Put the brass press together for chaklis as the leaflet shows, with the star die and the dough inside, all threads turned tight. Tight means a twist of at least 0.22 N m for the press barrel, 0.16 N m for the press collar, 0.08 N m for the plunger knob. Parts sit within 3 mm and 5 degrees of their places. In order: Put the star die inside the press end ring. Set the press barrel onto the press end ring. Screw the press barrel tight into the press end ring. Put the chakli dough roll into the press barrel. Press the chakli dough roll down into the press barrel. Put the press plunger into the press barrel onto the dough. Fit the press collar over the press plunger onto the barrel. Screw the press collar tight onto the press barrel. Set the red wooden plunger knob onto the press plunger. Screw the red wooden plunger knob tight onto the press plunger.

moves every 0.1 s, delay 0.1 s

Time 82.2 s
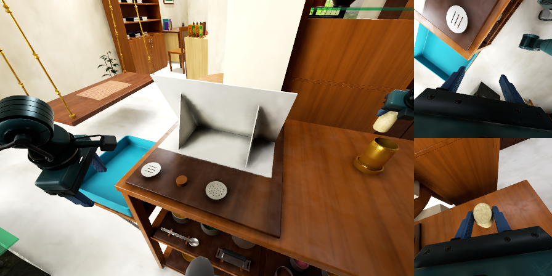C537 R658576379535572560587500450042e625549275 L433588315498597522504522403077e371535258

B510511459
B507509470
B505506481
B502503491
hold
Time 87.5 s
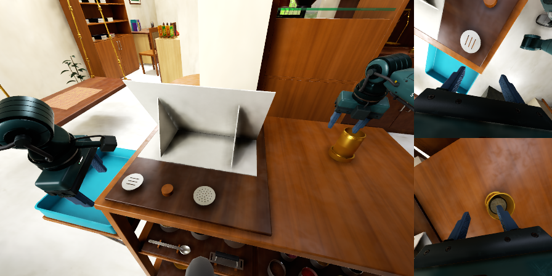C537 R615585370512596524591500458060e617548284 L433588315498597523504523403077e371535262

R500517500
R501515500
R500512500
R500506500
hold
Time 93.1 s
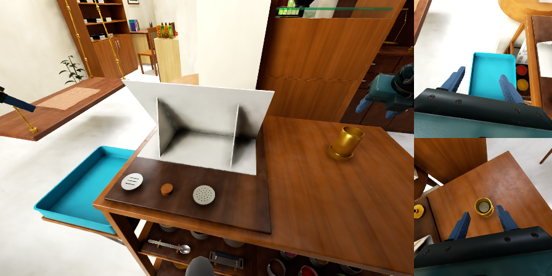C537 R621563360527582551589500454060e629545266 L364558366509577563594514470077e371535259

B496512484
B494514480
B493516477
B493519474
B493521470
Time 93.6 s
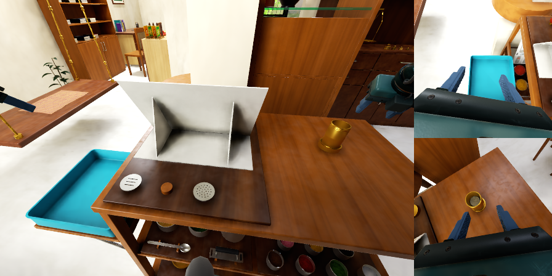C537 R621563360527582551589500454060e629545267 L364558366509577563594514470077e371535258

B492523467
B490525465
B490527461
B489529458
B489531456
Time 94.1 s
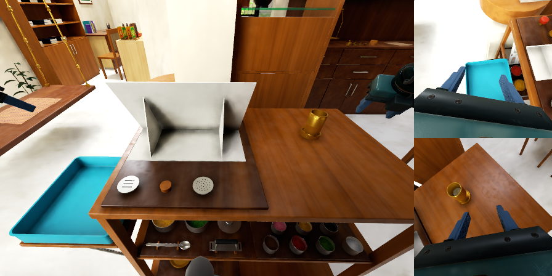C537 R621563360527582551589500454060e629545268 L364558366509577563594514470077e371535258

B488533455
B488534452
B488535450
B487537448
B487538447
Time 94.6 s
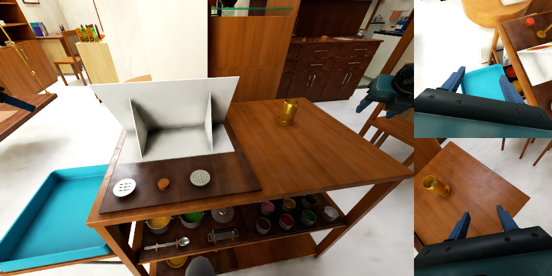C537 R621563360527582551589500454060e630545268 L364558366509577563594514470077e372535258

B486539446
B486539445
B486539444
B486540442
B486541442
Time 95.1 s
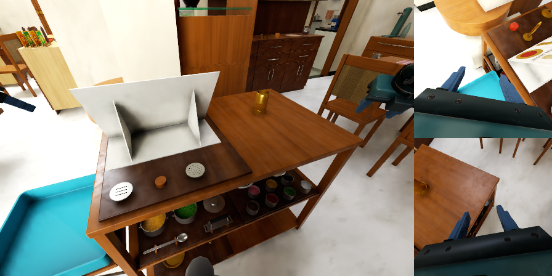C537 R621563360527582551589500454060e630545269 L364558366509577563594514470077e372535257

B486541443
B486541443
B486540443
B486540443
B486540444
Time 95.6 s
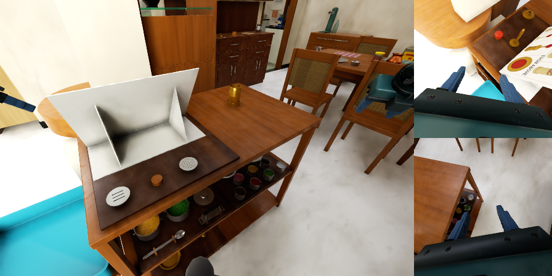C537 R621563360527582551589500454060e630545269 L364558366509577563594514470077e372535257

B487539446
B487538447
B487536449
B487535450
B488534452
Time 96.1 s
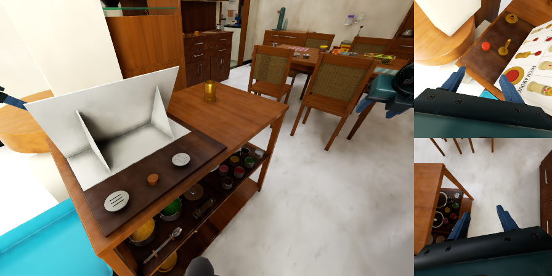C537 R621563360527582551589500454060e630545268 L364558366509577563594514470077e372535258

B489533454
B489530457
B489528459
B490527462
B491525465
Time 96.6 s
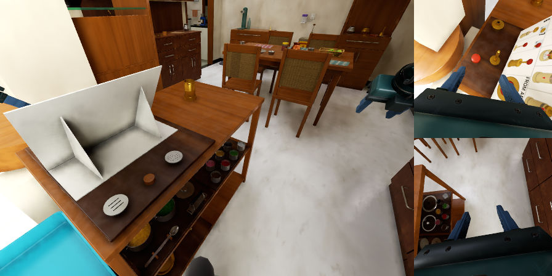C537 R621563360526582551589500454060e629545268 L364558366509577563594514470077e371535258

B492523468
B492521470
B493518473
B494516477
B495514481
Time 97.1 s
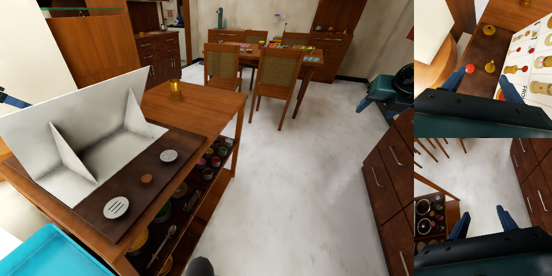C537 R621563360527582551589500454060e629545267 L364558366509577563594514470077e371535259

B496511485
B496508488
B497506491
hold
hold
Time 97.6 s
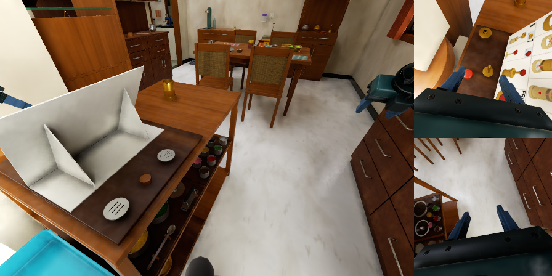C537 R621563360527582551589500454060e629545266 L364558366509577563594514470077e371535259

hold
hold
hold
L502508501501500498493
L504517502501500496479
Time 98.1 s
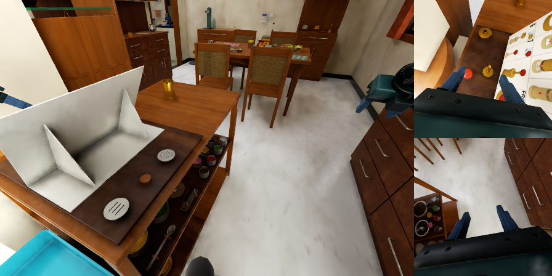C537 R621563360527582551589500454060e629545265 L364558366509577564594514470077e370535259

L505522502502500494500
L506522501502501493476
L506521500502501493500
L505521501502500494492
L506522504502500495500
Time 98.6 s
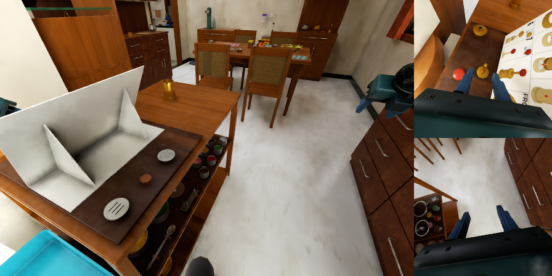C537 R621563360527582551589500454060e629545265 L367570367518573566595504469040e369539257

L506522508502501496500
L505519511
L504515510500500499500
L503508506
hold
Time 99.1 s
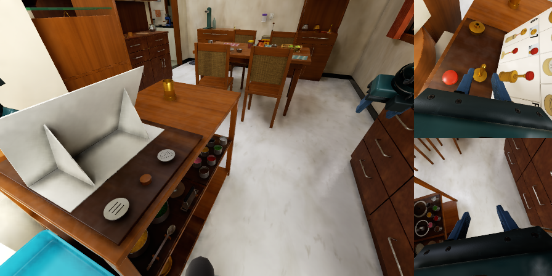C537 R621563360527582551589500454060e629545265 L370580371522571567595500469040e370542260

hold
hold
L502509506500500500490
L505517512501500500485
L506521515
L505519515500500500495
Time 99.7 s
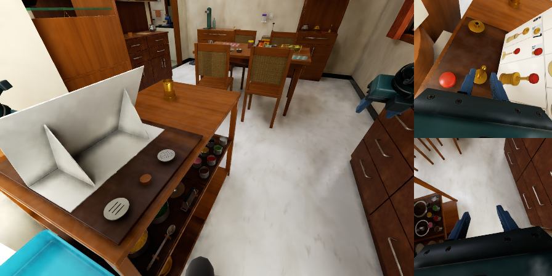C537 R621563360527582551589500454060e629545265 L371584374522570567595500469028e372544263

L504516513
L503512510
L502506505
L501502501
hold
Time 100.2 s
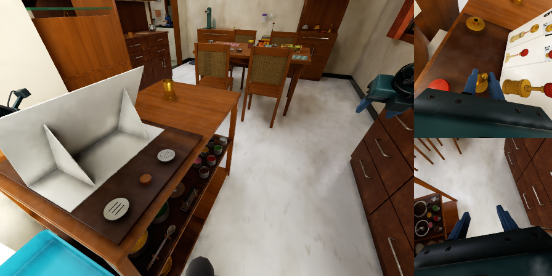C537 R621563360527582551589500454060e629545265 L373591380522570567595500469023e375547269

L499500500500500500477
hold
hold
hold
hold
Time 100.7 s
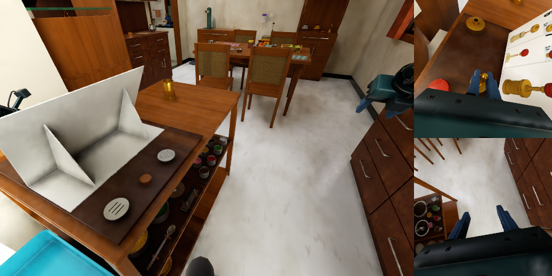C537 R621563360527582551589500454060e629545265 L373591380522570567595500469014e375547270

hold
L501487501
L503472502499499500500
L509458505
L514453507499499499500e504481507
Re500500500 L517452508e506478508
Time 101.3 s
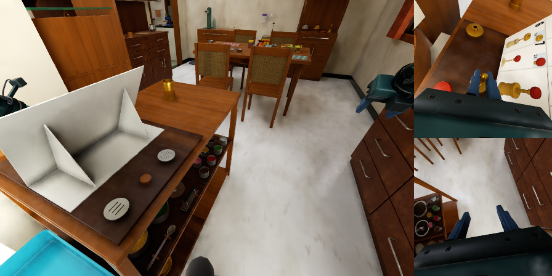C537 R621563360527582551589499454060e629545265 L375581381522571567595500470014e375543270

L520452508
L523453507
L525452507
L526454507
L527455507
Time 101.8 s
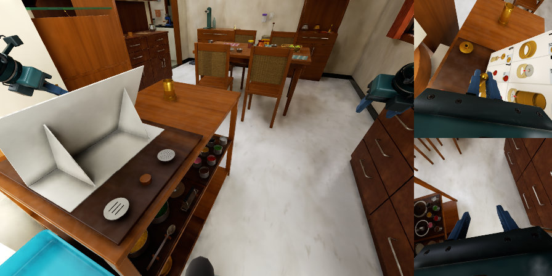C537 R621563360527582551589499454060e629545265 L386555385522572566595499470014e379532275

L529456506501499500500
L531458505
L534460504501500500500
L537461504502500500500
L539464504502500500500
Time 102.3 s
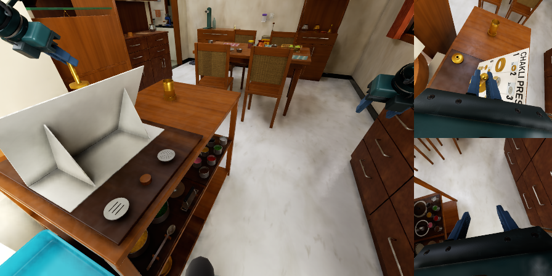C537 R621563360527582551589499454060e629545265 L402532388521571567596499471014e387521281

L540467504
L544471504502500500500
L546476504e520482508
L549483504502500500500e521484508
L550490505502500501500
